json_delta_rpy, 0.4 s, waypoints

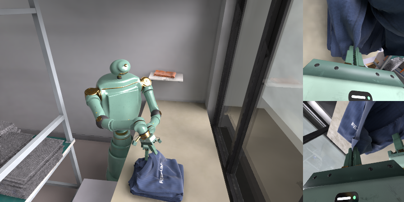R 690 -49 1064, 44 27 -85, -84 -22 -50, 3. L 576 -46 911, 35 -32 -88, 65 -59 48, 5. Base. Camera 1395 -517 1877, -75 47 -47, 53 85 1

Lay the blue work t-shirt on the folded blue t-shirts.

{"right": {"position": {"x": -0.1, "y": 0.0, "z": 0.2}, "rotation": {"roll": 0.0, "pitch": -0.1, "yaw": 0.0}, "grip": 0.00}, "left": {"position": {"x": -29.8, "y": 33.0, "z": 36.6}, "rotation": {"roll": -10.2, "pitch": -11.0, "yaw": 0.8}, "grip": 0.06}, "base": {"forward": -0.3, "left": 0.0, "turn_left": 0.0}}
